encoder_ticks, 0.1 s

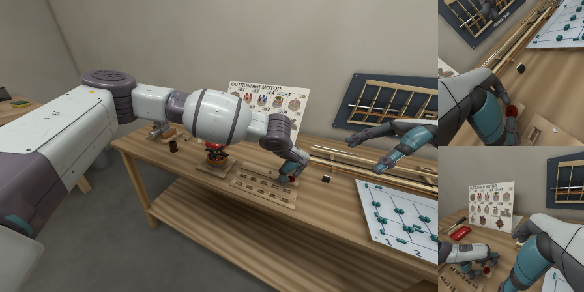R joints -25 123 58 104 129 -31 26, 773 -146 177, -18 65 -74, 97 26 -1, 119, tips 21 -14 152, 30 130 154, 6 130 155. L joints 135 39 -106 110 62 -51 55, 768 14 8, 2 -1 -100, -87 49 -3, 17, tips 24 -32 133, 25 -84 135, 9 -54 92. Torso joints 286. Base. Head 29 32. Camera 255 43 432, 74 40 -54, 48 -88 0
1768,3444,2712,3233,3514,1701,2341,119,21,-14,152,30,130,154,6,130,155,3580,2489,841,3298,2748,1466,2669,17,24,-32,133,25,-84,135,9,-54,92,286,0,0,2048,2372,2417

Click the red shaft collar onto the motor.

1768,3444,2712,3233,3514,1700,2341,119,21,-14,152,30,130,154,6,130,155,3580,2489,841,3298,2748,1466,2669,12,25,-34,133,26,-79,135,9,-54,92,286,0,0,2048,2371,2418
